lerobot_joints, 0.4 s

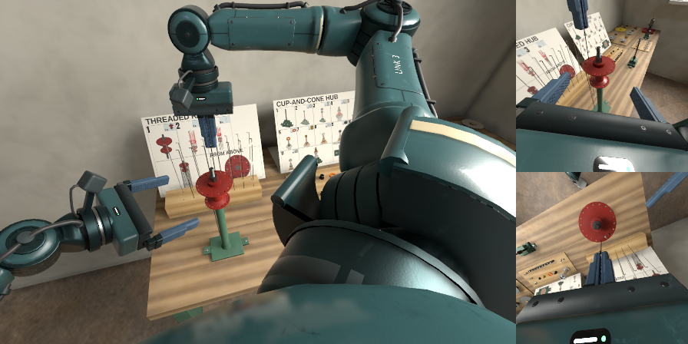R joints 132 70 -124 112 106 -91 -92, 393 -341 375, -2 2 -100, 77 63 0, 1. L joints 79 12 -98 93 -44 20 -75, 373 -209 314, -17 -92 -34, -94 25 -21, 110. Torso joints 485. Base. Head -55 43. Camera 77 -68 659, 42 -60 -68, -82 -57 0
{"right_j1.pos": 132.1, "right_j2.pos": 69.9, "right_j3.pos": -124.1, "right_j4.pos": 111.7, "right_j5.pos": 106.4, "right_j6.pos": -90.9, "right_j7.pos": -91.5, "right_grip.pos": 1, "left_j1.pos": 78.8, "left_j2.pos": 11.8, "left_j3.pos": -97.9, "left_j4.pos": 92.7, "left_j5.pos": -44.3, "left_j6.pos": 20.3, "left_j7.pos": -74.7, "left_grip.pos": 100, "t1.pos": 485.5, "forward.pos": 0.0, "left.pos": 0.0, "turn_left.pos": 0.0, "pan.pos": -55.3, "tilt.pos": 43.0}

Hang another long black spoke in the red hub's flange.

{"right_j1.pos": 123.0, "right_j2.pos": 71.7, "right_j3.pos": -124.1, "right_j4.pos": 114.1, "right_j5.pos": 99.7, "right_j6.pos": -83.7, "right_j7.pos": -90.6, "right_grip.pos": 0, "left_j1.pos": 78.8, "left_j2.pos": 11.9, "left_j3.pos": -97.9, "left_j4.pos": 92.7, "left_j5.pos": -44.3, "left_j6.pos": 20.3, "left_j7.pos": -74.7, "left_grip.pos": 100, "t1.pos": 484.9, "forward.pos": -0.1, "left.pos": -0.1, "turn_left.pos": 0.0, "pan.pos": -55.2, "tilt.pos": 43.0}
